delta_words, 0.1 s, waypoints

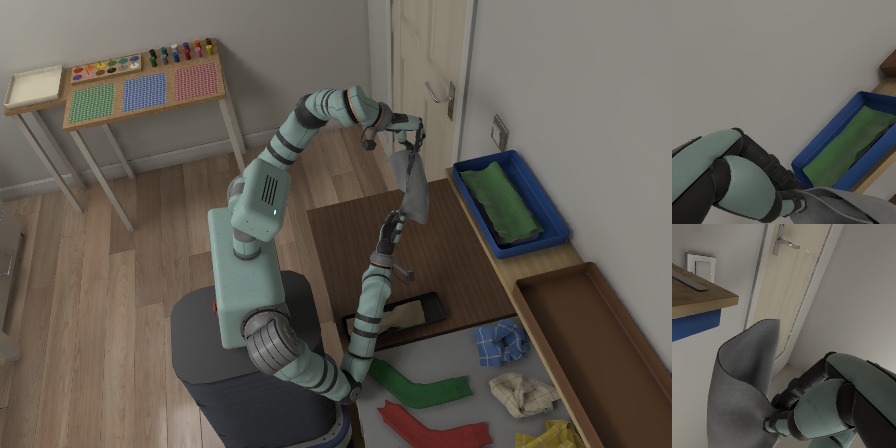R 73 1090 933, 44 -89 9, -13 4 99, 0, tips 12 34 105, 18 40 105, 3 39 106. L 107 894 972, 26 97 5, -94 26 -22, 0, tips 13 -31 105, 18 -41 105, 7 -40 106. Base. Camera 2262, -7 76 64, 100 9 0

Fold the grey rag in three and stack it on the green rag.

R right 3 up 7 near 8 tipnear 6 cw 3 tipright 10 open 1t503525489i497485492m502492495 L left 3 down 3 away 8 tipnear 2 cw 1 open 1t502475489i498516492m498509495 B500500500
